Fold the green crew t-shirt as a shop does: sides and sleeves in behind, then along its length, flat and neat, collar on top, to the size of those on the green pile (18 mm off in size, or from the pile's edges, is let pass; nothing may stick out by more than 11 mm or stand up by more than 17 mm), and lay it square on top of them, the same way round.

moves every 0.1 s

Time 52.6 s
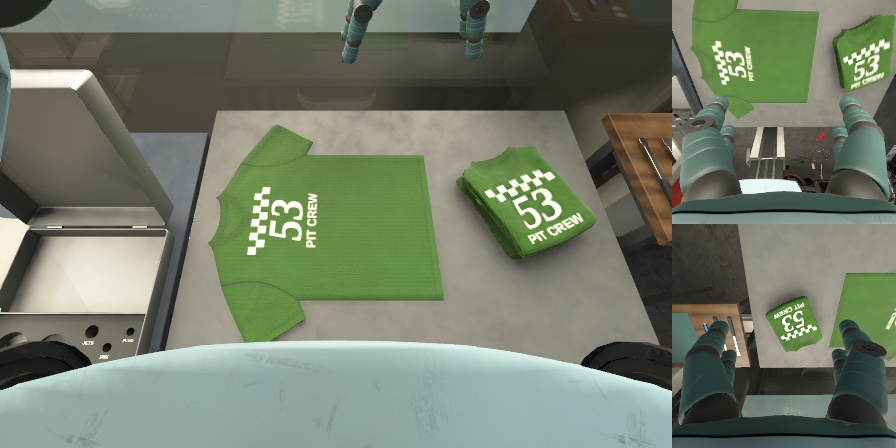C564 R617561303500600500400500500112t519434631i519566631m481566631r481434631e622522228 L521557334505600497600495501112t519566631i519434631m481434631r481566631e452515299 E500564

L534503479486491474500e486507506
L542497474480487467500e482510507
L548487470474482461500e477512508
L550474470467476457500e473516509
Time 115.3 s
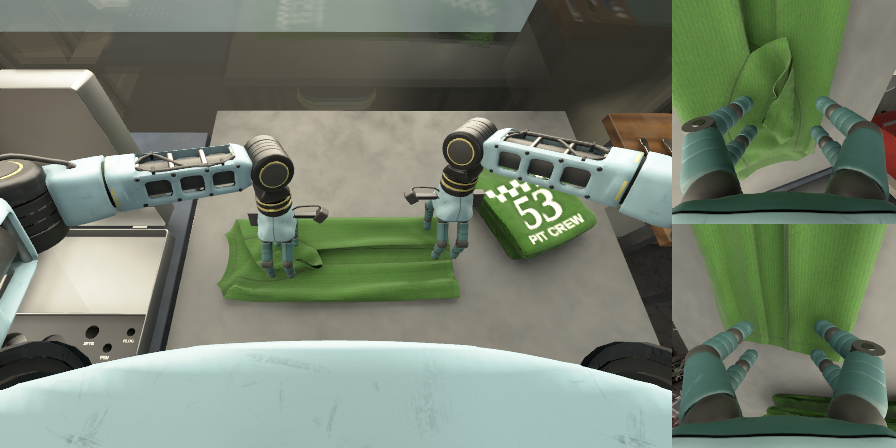C564 R555654317501594466500534594064t518460631i519539631m481539631r481460631e604572286 L474654307500594466500466406064t519540631i519460631m481460631r481540631e409578292 E500564

R500500491 L500499486
R500500491 L499499484
R499500490 L499499483
R499499490 L499500484
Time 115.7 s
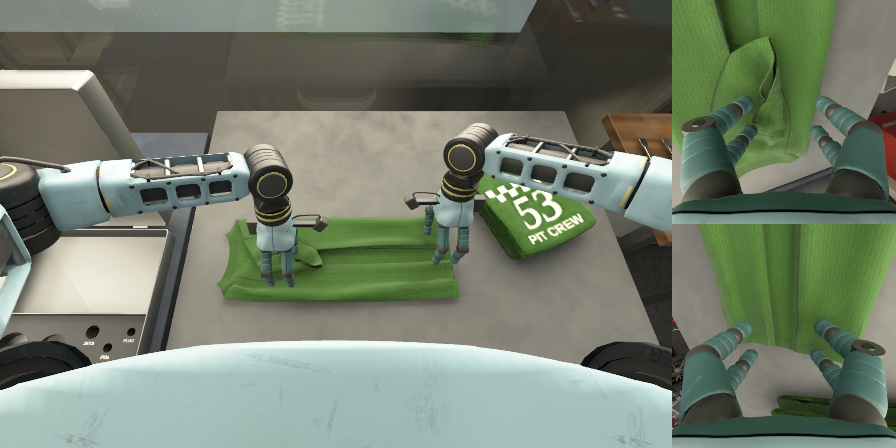C564 R555655314501594466499534594064t518460631i519539631m481539631r481460631e605572285 L474653302500594466500466406064t519540631i519460631m481460631r481540631e408578291 E500564

R500499490 L500499484
R500500491 L500499485
R500500491 L500499485
R500500490 L500499485
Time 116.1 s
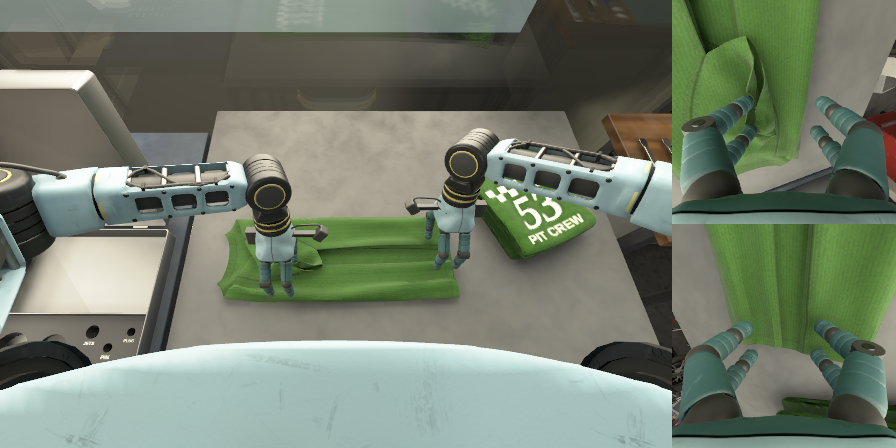C564 R555655312501594466500534594064t518460631i519539631m481539631r481460631e606572284 L474653297500594466500466406064t519540631i519460631m481460631r481540631e406578290 E500564

R500499490 L500499485
R500499490 L500498485
R500499490 L500498485
R499500490 L500499485
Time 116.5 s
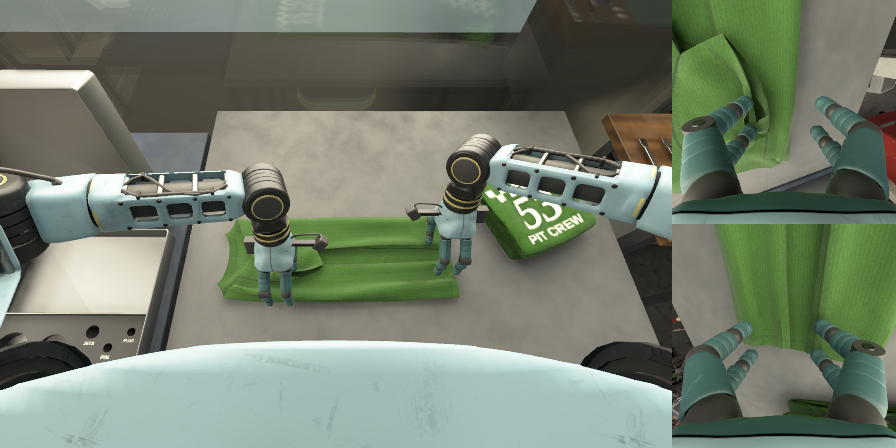C564 R555655309501594466500534594064t518460631i519539631m481539631r481460631e608571283 L474653293500594466500466406064t519540631i519460631m481460631r481540631e405579289 E500564

R499500490 L499499485
R500500489e504497498 L499499484
R500499489 L499499484
R500499490 L500499484
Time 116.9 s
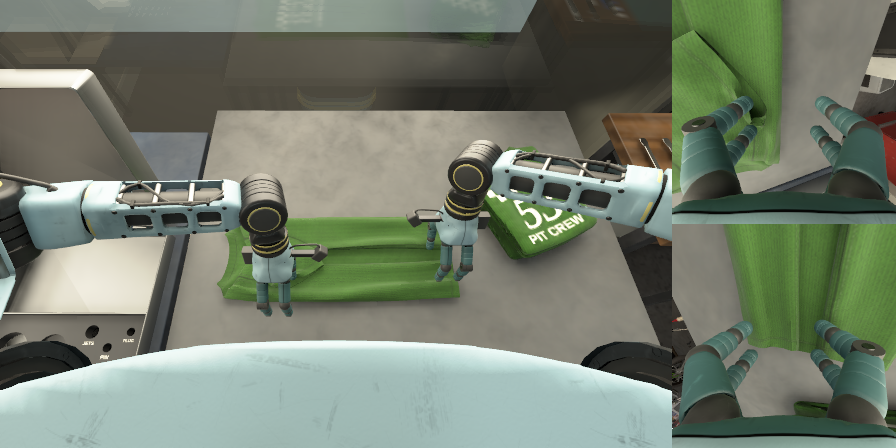C564 R555654305501594466500534594064t518460631i519539631m481539631r481460631e609571282 L474652288500594466500466406064t519540631i519460631m481460631r481540631e403579288 E500564

R499499490 L500499485e497498499
R500499491 L500499486
R500499491 L500498487
R500497493 L500496489
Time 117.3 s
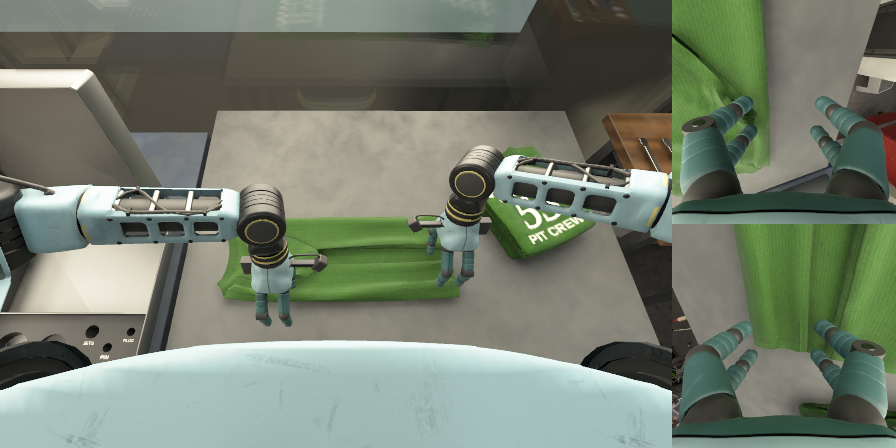C564 R555654303501594466500534594064t518460631i519539631m481539631r481460631e610570281 L474652284500594466500466406064t519540631i519460631m481460631r481540631e403579287 E500564

R500494494 L499494491
R499489495 L499491492
R500487495 L499490494
R499489496 L500492495
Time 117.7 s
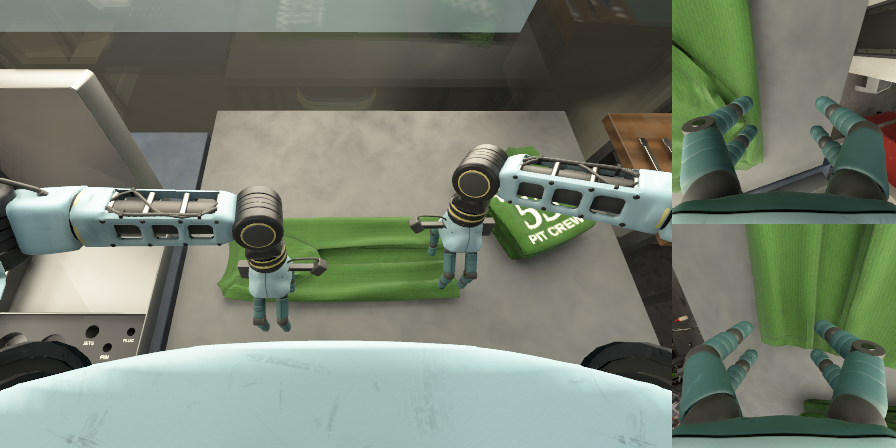C564 R555651301501594466499534594064t518460631i519539631m481539631r481460631e611569280 L474649282500594466500466406064t519540631i519460631m481460631r481540631e402578287 E500564

L500495497
R500497499
hold
hold
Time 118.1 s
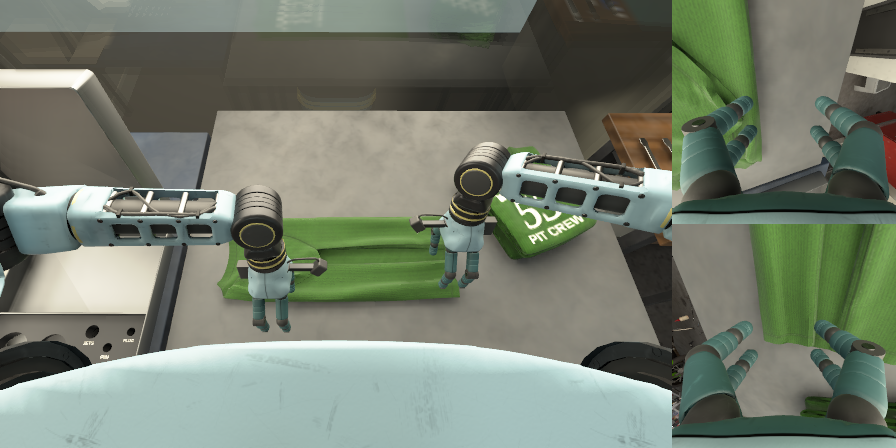C564 R555650301501594466500534594064t518460631i519539631m481539631r481460631e612569279 L474649281500594466500466406064t519540631i519460631m481460631r481540631e401578287 E500564

hold
R501495499501503500500 L501496500501502499500t500488500i500512500m500512500r500488500
R503491498502506499500 L503492502502505497500
R505486498503511498500 L506489504503511496500t500488500i500512500m500512500r500488500
R509484498504515496500 L509489506504515496500t500496499i500507499m500507499r500493499
